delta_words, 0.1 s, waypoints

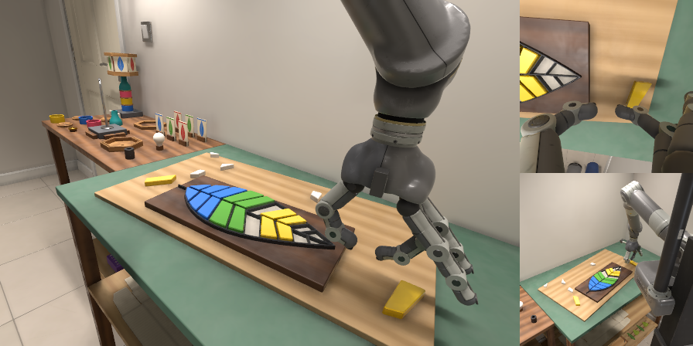R 178 263 337, 0 100 0, 85 0 -52, 27, tips 0 -26 158, 30 125 156, 0 24 160, -30 124 157. Base. Camera 339, 2 39 92, 100 -6 0

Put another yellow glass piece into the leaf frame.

R right 46 down 10 near 34 cw 10 open 1t500500499i500500500m500500501r500501499 B500500500
